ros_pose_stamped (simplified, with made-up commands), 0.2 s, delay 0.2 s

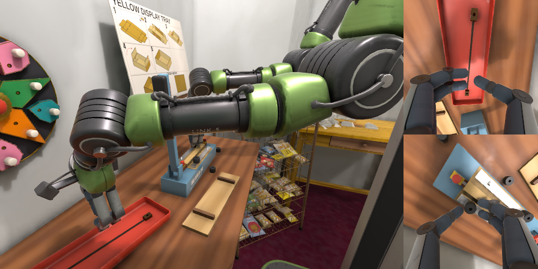R 566 -45 85, -4 4 -100, -69 72 6, 26, tips 0 -22 145, 12 21 147, -12 21 146. L 589 389 78, 7 -2 -100, 93 -35 7, 9, tips 0 14 129, 12 -13 131, -12 -13 131. Base. Camera 296 620 382, 31 -88 -35, -94 -34 2
right_pose: {position: {x: 0.5655, y: -0.0447, z: 0.0850}, orientation: {x: 0.375, y: -0.926, z: -0.028, w: 0.012}}
right_gripper: {position: 0.0257}
right_thumb: {thumb_x: 0.0000, thumb_y: -0.0219, thumb_z: 0.1450}
right_index: {index_x: 0.0115, index_y: 0.0211, index_z: 0.1467}
right_middle: {middle_x: -0.0115, middle_y: 0.0206, middle_z: 0.1463}
left_pose: {position: {x: 0.5888, y: 0.3894, z: 0.0778}, orientation: {x: 0.823, y: 0.568, z: 0.020, w: 0.028}}
left_gripper: {position: 0.0090}
left_thumb: {thumb_x: 0.0000, thumb_y: 0.0135, thumb_z: 0.1294}
left_index: {index_x: 0.0115, index_y: -0.0125, index_z: 0.1306}
left_middle: {middle_x: -0.0115, middle_y: -0.0126, middle_z: 0.1306}
base: {forward: 0.0000, left: 0.0000, turn_left: 0.000}

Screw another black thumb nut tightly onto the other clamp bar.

right_pose: {position: {x: 0.5663, y: -0.0449, z: 0.0854}, orientation: {x: 0.747, y: -0.665, z: -0.019, w: 0.021}}
right_gripper: {position: 0.0253}
right_thumb: {thumb_x: 0.0000, thumb_y: -0.0220, thumb_z: 0.1450}
right_index: {index_x: 0.0115, index_y: 0.0210, index_z: 0.1468}
right_middle: {middle_x: -0.0115, middle_y: 0.0207, middle_z: 0.1462}
left_pose: {position: {x: 0.5890, y: 0.3896, z: 0.0776}, orientation: {x: 0.823, y: 0.568, z: 0.020, w: 0.028}}
left_gripper: {position: 0.0091}
left_thumb: {thumb_x: 0.0000, thumb_y: 0.0141, thumb_z: 0.1292}
left_index: {index_x: 0.0115, index_y: -0.0120, index_z: 0.1300}
left_middle: {middle_x: -0.0115, middle_y: -0.0121, middle_z: 0.1300}
